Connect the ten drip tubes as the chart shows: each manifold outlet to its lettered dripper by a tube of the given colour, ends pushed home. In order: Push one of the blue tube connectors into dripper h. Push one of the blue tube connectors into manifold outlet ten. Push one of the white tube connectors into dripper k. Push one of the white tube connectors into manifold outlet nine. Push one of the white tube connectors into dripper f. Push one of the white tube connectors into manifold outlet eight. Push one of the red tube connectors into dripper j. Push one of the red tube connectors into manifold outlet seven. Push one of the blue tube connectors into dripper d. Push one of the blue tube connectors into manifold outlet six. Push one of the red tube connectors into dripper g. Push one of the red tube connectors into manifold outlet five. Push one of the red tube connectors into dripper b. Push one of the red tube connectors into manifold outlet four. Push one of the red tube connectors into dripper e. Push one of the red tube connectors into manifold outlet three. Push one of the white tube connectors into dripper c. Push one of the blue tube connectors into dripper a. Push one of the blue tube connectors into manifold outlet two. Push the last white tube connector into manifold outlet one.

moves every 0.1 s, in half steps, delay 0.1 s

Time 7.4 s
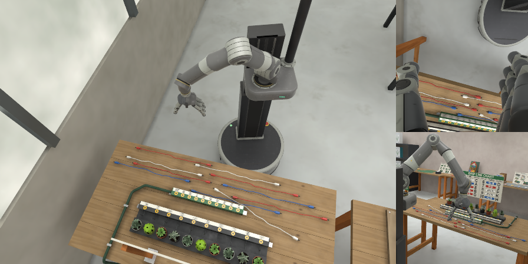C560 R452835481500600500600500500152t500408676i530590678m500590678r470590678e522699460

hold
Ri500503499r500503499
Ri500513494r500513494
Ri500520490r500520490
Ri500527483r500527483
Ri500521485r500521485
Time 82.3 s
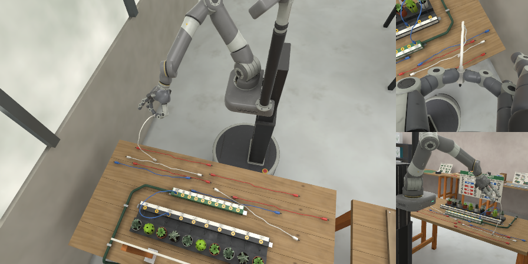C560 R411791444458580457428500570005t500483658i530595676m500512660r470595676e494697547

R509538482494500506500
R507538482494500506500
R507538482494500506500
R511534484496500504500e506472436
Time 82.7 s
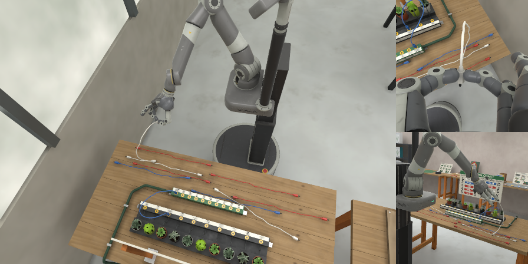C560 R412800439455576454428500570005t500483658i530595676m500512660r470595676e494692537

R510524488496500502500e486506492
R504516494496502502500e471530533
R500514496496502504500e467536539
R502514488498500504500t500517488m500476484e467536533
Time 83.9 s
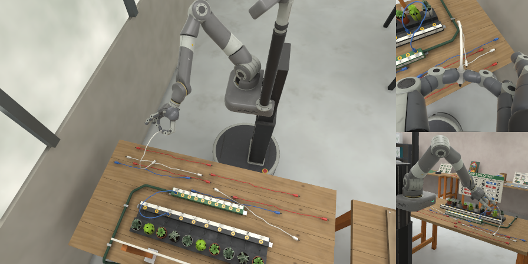C560 R415813431448569450429499571005t500483658i530595676m500512660r470595676e479706541

R520560433497516516500e412570439
R523554425497520518500e413570411
R525544427499522518500e420568393
R526540429499522518500e432570374
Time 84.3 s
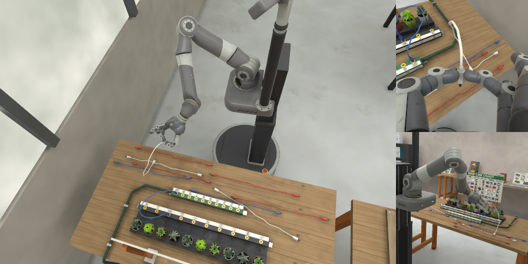C560 R420825416433560456441492580005t500483658i530595676m500512660r470595676e458723524

R525542427501522520500e443572360
R525544425501524520500e455578355
R527548417497520520500e469590353
R531554409491514522500e485604350
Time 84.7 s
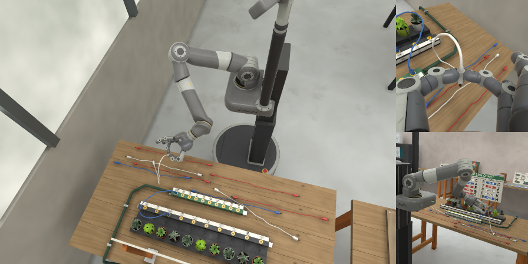C560 R424833401421551466454487588005t500483658i530595676m500512660r470595676e450736502

R531558405485506525500e497608366
R533558403481494525500e506610394
R531558405477486525500e513606415
R529560409475480525500
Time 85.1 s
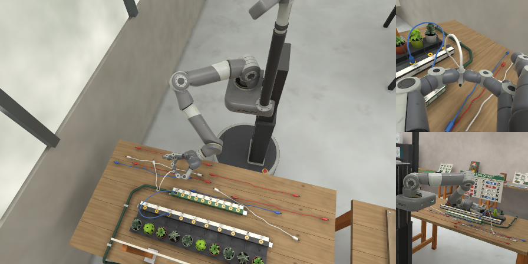C560 R432846377413529459455492589005t500483658i530595676m500512660r470595676e449764470

R527558415475478521500
R523558425479480517500
R518554443484484515500
R511552464488488510500
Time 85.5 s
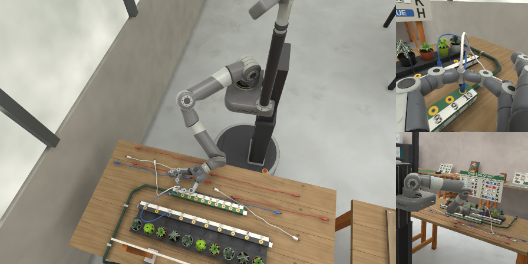C560 R437858360417509445444499583005t500483658i530595676m500512660r470595676e456782457

R505546482
R500538494498496502500
R498528500500498500500
R498520502
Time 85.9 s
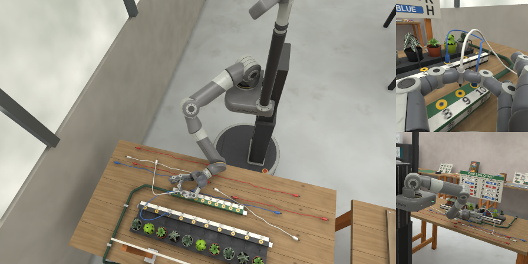C560 R438866358419505442442500581005t500483658i530595676m500512660r470595676e458789454

R498510500
hold
hold
R500500502
